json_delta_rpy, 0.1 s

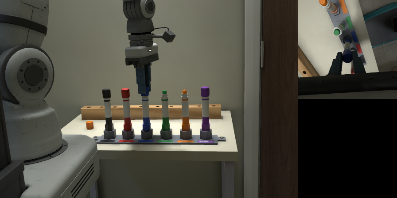R 392 -191 153, 0 -1 -100, -96 29 0, 22. Base. Camera -590 -374 353, 96 17 -23, 16 -99 -5

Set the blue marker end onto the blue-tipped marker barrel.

{"arm": {"position": {"x": -0.2, "y": 0.4, "z": -0.1}, "rotation": {"roll": -0.2, "pitch": -0.2, "yaw": -12.7}, "grip": 0.14}}
